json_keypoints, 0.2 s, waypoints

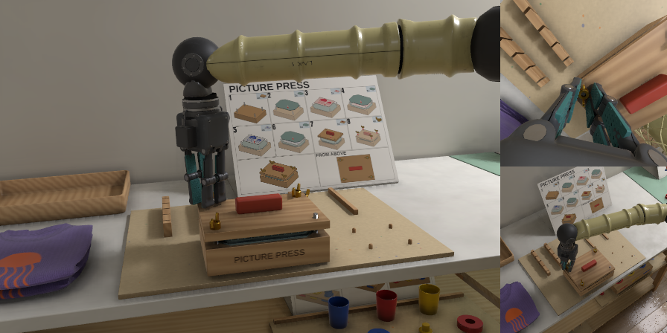R 803 186 108, 0 0 -100, -85 -52 0, 20. Base. Camera -13 318 376, 93 -25 -26, -26 -96 -4
{"arm": {"points": [803.0, 186.5, 227.9, 819.9, 196.6, 107.8, 785.4, 175.3, 108.0]}, "base": [0.0, 0.0, 0.000]}

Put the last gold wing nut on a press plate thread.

{"arm": {"points": [804.1, 185.9, 231.6, 823.9, 197.8, 111.5, 783.6, 173.0, 111.8]}, "base": [-0.1, 0.0, 0.000]}
